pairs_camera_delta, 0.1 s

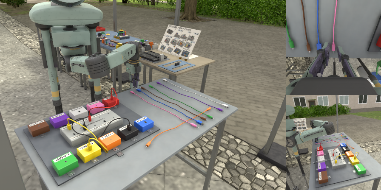R -60 -64 1339, -3 89 46, -73 29 -62, 24. Base. Camera 628, 3 -89 -46

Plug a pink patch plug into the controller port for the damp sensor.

position x=-1 y=+8 z=+3 rotation rx=+0.0 ry=+0.0 rz=+0.0 | base forward=+0 left=+0 turn_left=+0.0
